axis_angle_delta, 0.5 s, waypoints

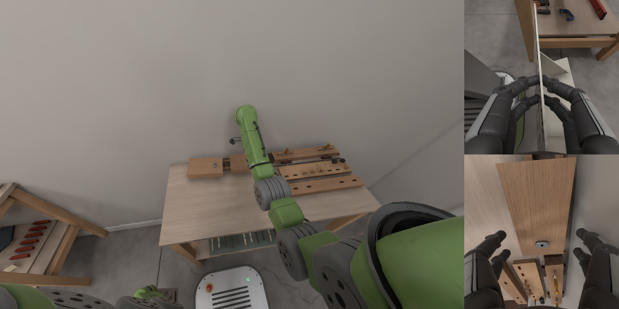R 606 -203 951, -2 -20 -98, 99 -13 1, 114, tips 18 -65 147, 18 64 147, -18 64 147, -18 -64 146. L -33 345 522, -70 3 -71, 6 100 -2, 0, tips 19 3 145, 18 -9 145, -18 -9 145, -18 4 145. Base. Camera 111 -13 1555, 65 -11 -75, -17 -98 0

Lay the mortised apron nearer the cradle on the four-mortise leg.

right position: 0.0 0.4 -4.3; rotation: 0.44 0.16 0.88 2.5; gripper: 11.3; thumb: 0.0 0.0 0.0; index: 0.0 0.0 0.0; middle: 0.0 0.0 0.0; ring: 0.0 0.0 0.0
left position: 0.0 0.0 0.0; rotation: 0.55 -0.83 0.11 0.1; thumb: 0.0 -2.6 -1.7; index: 0.0 3.7 -2.8; middle: 0.0 3.7 -2.6; ring: 0.0 -3.2 -2.2
base: 0.0 0.0 0.0
